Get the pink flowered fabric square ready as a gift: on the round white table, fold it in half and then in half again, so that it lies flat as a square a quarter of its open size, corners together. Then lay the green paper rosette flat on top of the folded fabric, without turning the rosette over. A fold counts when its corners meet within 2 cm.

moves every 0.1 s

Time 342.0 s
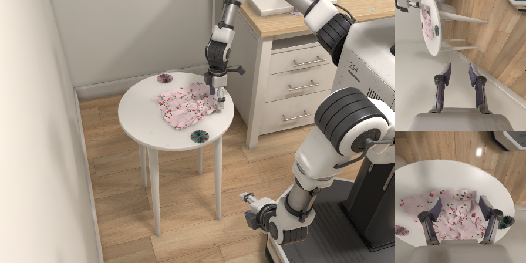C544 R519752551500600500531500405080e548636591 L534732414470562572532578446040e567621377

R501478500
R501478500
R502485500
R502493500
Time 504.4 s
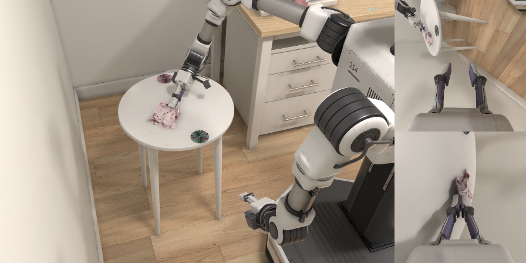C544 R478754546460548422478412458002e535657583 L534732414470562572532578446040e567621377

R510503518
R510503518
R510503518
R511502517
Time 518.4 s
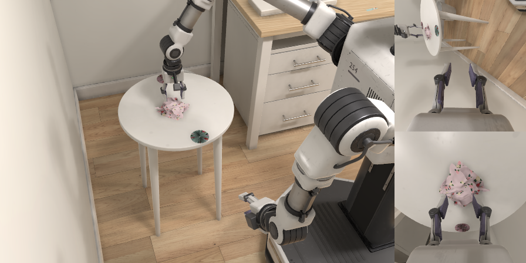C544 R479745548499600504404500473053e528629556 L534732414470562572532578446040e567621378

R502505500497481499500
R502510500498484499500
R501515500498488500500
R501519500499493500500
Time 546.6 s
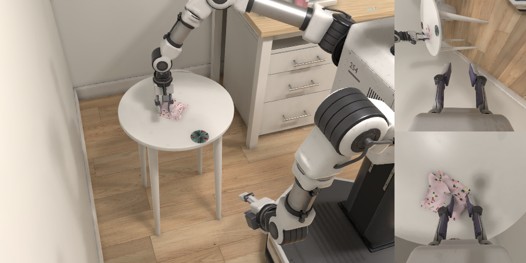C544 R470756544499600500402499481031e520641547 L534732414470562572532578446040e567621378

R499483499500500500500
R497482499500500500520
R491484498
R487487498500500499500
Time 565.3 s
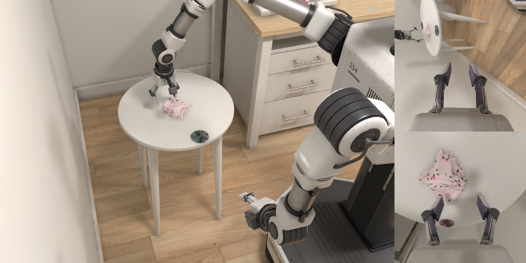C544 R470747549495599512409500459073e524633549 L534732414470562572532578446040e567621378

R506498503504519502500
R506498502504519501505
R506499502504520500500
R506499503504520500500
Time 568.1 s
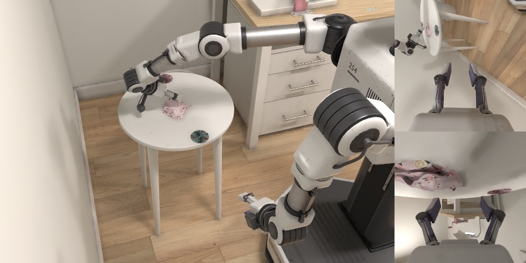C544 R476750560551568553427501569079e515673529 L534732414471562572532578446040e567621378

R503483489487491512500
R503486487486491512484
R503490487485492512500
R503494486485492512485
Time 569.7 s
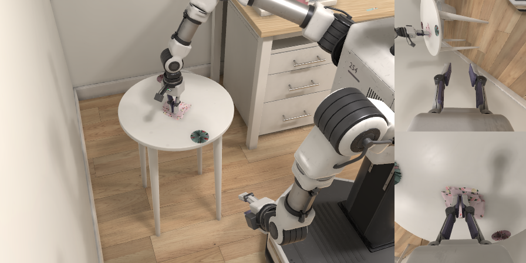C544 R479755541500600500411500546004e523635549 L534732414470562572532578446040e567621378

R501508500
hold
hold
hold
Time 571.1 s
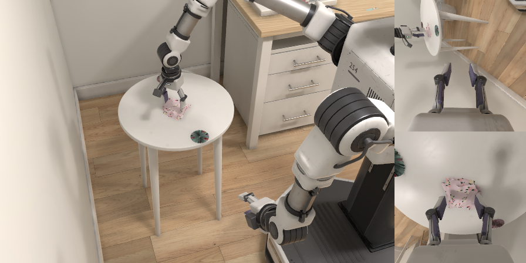C544 R479748543504600507411500545062e524631548 L534732414470562572532578446040e567621378

R502488512515500492500
R502493509511500494500
hold
hold
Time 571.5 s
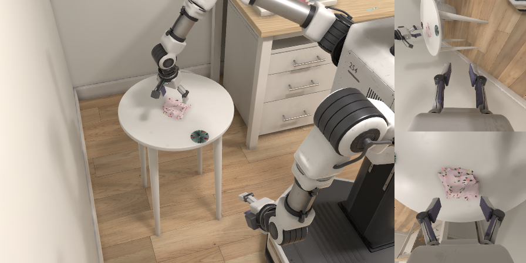C544 R479745547511597522411500546083e523631543 L534732414470562572532578446040e567621378

hold
hold
R509498487497493500500
R516496475494486500500
R521495467493481500500
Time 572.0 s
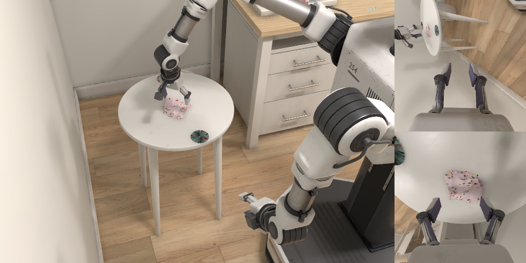C544 R481745544510597520409501540083e524628542 L534732414471562572532578446040e567621378

R522496467493480499500
R522498467493480499500
R522499467492480500503
R522499467492481501500
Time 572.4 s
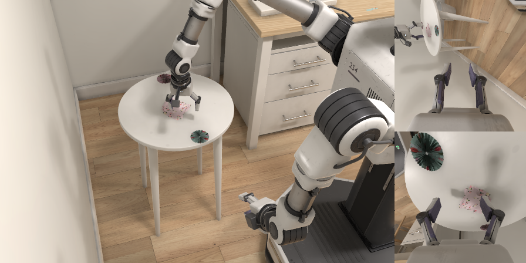C544 R490744529506599513401504511085e526622536 L534732414471562572532578446040e567621378

R522500467492481501500
R522501467493480501500
R521502468493480501500
R520503471494482501500
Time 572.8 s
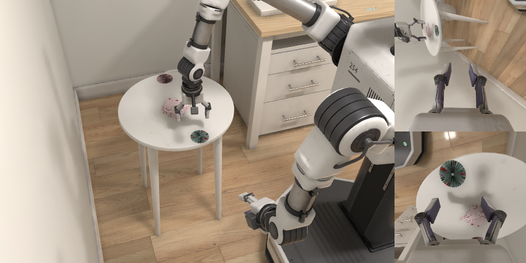C544 R497745518502600506401503487086e527619528 L534732414471562572532578446040e567621378

R518503475495484502500
R512502484496490501500
hold
hold
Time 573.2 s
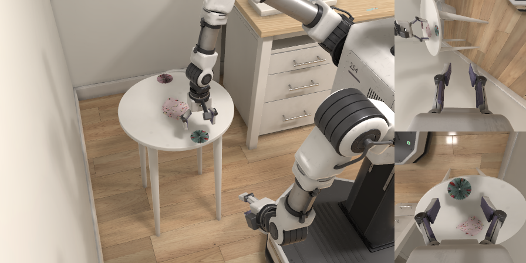C544 R502746509500600500405500469086e528617522 L534732413470562572532578446040e567621378

hold
hold
hold
R503509499500500500496
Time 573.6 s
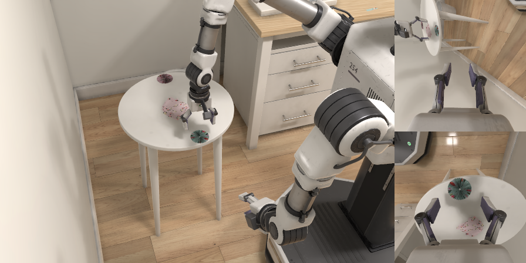C544 R502746509500600500405500469086e528618522 L534732414470562572532578446040e567621378

R505519498
R505524498
R503522499
R502518500
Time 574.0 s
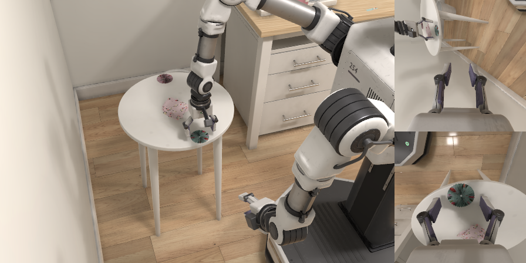C544 R504753509501600500405501469082e524624519 L534732413470562572532578446040e567621378

R502515501
R502509501
hold
hold
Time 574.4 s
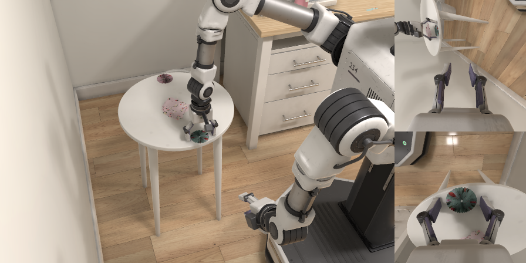C544 R504759509501600500405500469082e522628519 L534732414470562572532578446040e567621378

R501499500500500500488
hold
R501499501
hold
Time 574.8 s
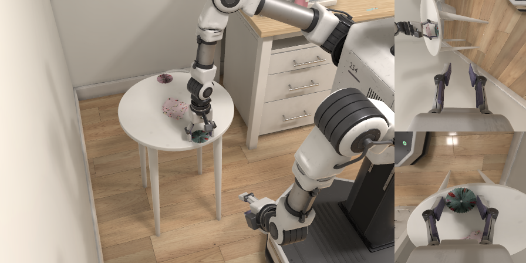C544 R504758508501600500405501469070e522628519 L534732414470562572532578446040e567621378

hold
hold
R502499500500500501494
hold
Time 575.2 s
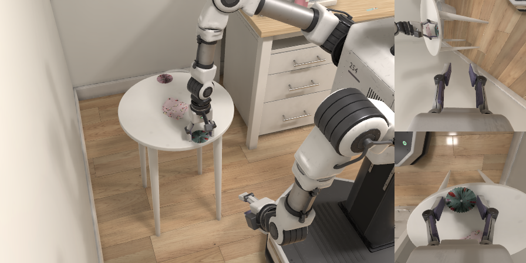C544 R504758509500600500405500469069e522628519 L534732414470562572532578446040e567621378

hold
hold
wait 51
R501500501
R501500502
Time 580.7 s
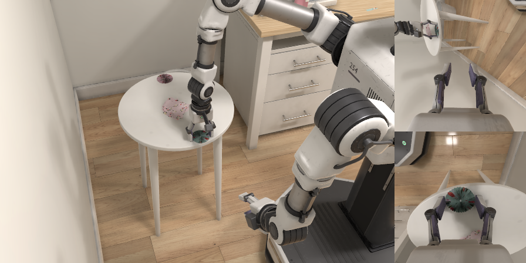C544 R504758509500600500405500469065e523628519 L534732414470562572532578446040e567621378

hold
hold
hold
R501491501
R500482503
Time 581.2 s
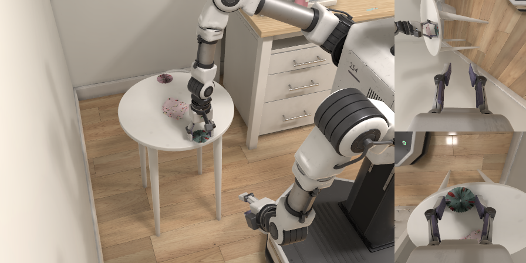C544 R504758509500600500405500469065e523627519 L534732413470562572532578446040e567621378

R496474508500504500500
R492473515500508500500
R488476522500513500500
R485482527500517500500
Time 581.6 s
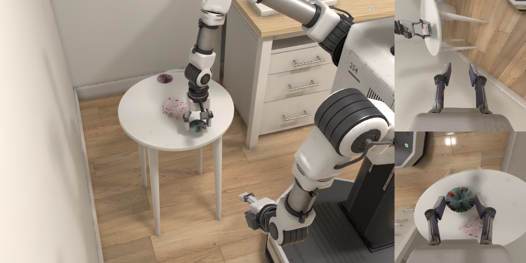C544 R501748514500600499402500479065e526620528 L535732413470562572531578446040e567621378

R483489530501519500500
R482494531501519500500
R482497531501519500500
R482498531501519500500
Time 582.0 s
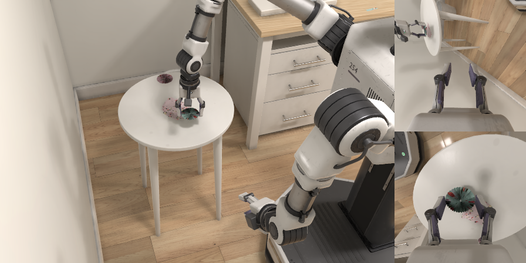C544 R494745526500600499400500504065e528621543 L534732414470562572532578446040e567621378

R481498531501519500500
R481499532501519500500
R481501532501518501500
R482503531501517501500
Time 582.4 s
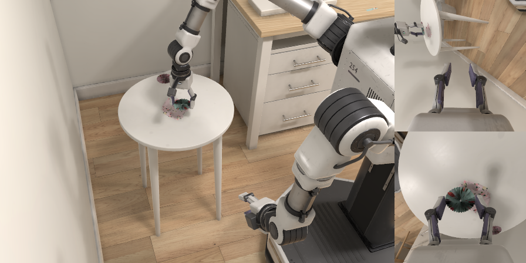C544 R486745539501600499404501530065e528625554 L534732414470562572532578446040e567621378

R483505528501515501500
R486506524501512500500
R491504515501508500500
hold
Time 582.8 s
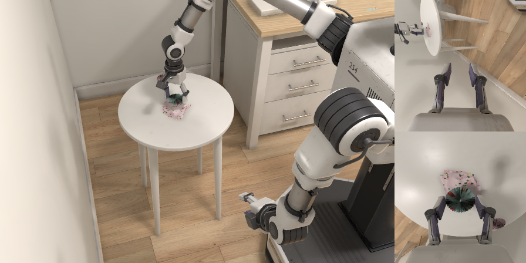C544 R480747548501600499411501545065e528630558 L534732414470562572532578446040e567621378

hold
hold
hold
hold
R501498499
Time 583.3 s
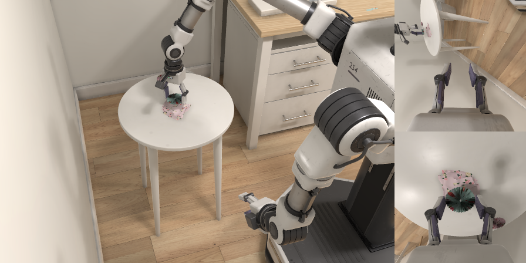C544 R480747548500600500411500546065e528630558 L534732414470562572532578446040e567621378

R501498498
hold
hold
hold
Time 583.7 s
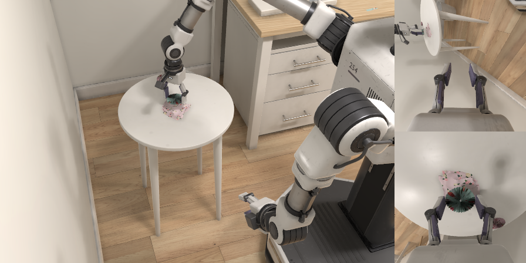C544 R480747548500600500411500546065e528630558 L534732414470562572532578446040e567621378

R501506500
R501514500
R501518500
R501516500
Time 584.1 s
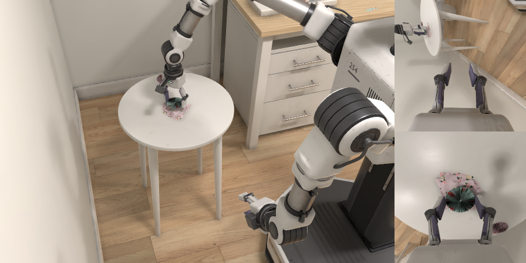C544 R480753548501600500411501546065e526633556 L534732414470562572532578446040e567621378

R502513500
R502510500500500501514
R502506500
hold
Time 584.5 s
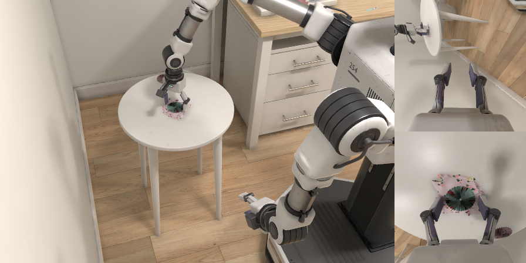C544 R480757548500600500411500546075e524637555 L534732414470562572532578446040e567621378

hold
R501498499
hold
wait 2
R501488500
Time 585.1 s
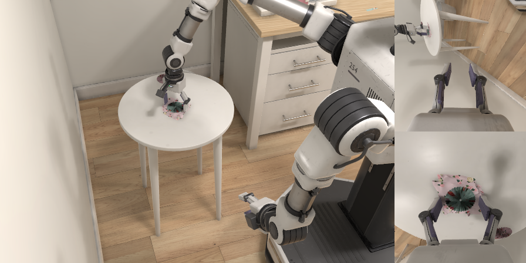C544 R480757548500600500411500546079e524637555 L534732414470562572532578446040e567621378

R501477500
R501467500
R502465500500500499503
R501462499
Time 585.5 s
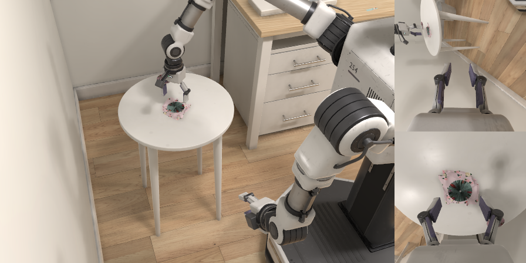C544 R480744548500600500411500546082e528629558 L534732414470562572532578446040e567621378

R501462499500500500505
R501461500
R502464500
R502476500
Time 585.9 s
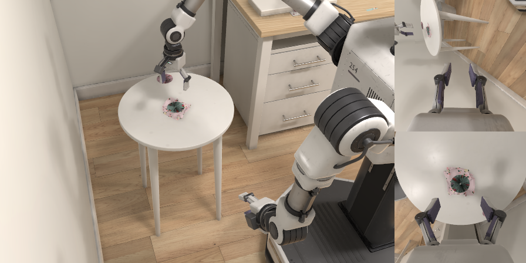C544 R480731548499600499411500546086e535621562 L534732414470562572532578446040e567621378

R501489499
hold
hold
hold
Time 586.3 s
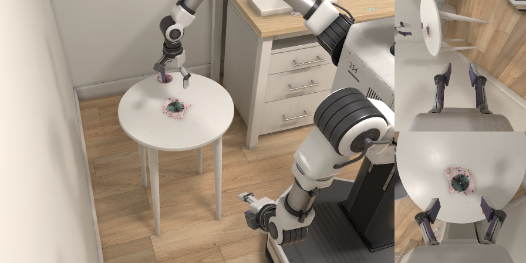C544 R480729548500600500411500546086e535620562 L534732414471562572532578446040e567621378

hold
hold
hold
hold
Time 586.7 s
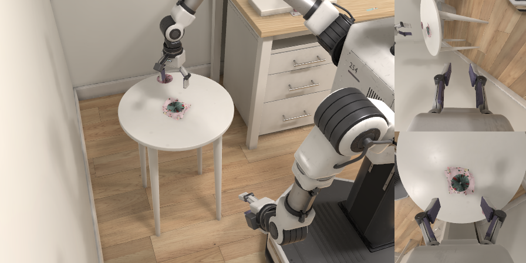C544 R480729548500600500411500546086e535620562 L534732414470562572532578446040e567621378

hold
hold
hold
hold
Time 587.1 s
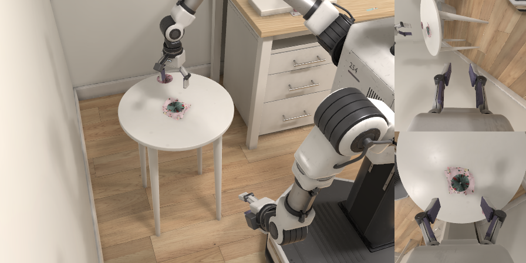C544 R480729548500600500411500546086e535620562 L534732414470562572532578446040e567621378

done
